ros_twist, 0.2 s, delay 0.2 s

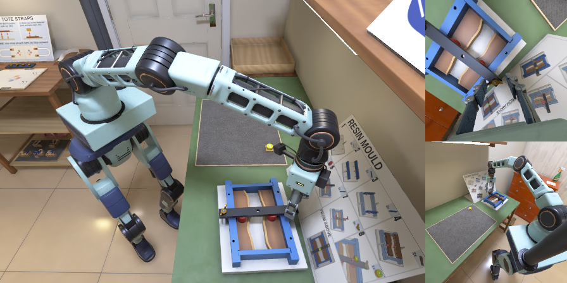R 693 169 108, 2 0 -100, -13 99 0, 52. Base. Camera 765 -234 709, -49 52 -70, 76 65 -4

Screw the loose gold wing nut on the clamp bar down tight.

twist: {linear: {x: -0.001, y: -0.004, z: 0.002}, angular: {x: 0.01, y: 0.00, z: 1.91}}
gripper: {position: 0.012}
cmd_vel: {linear: {x: 0.000, y: 0.000}, angular: {z: 0.00}}
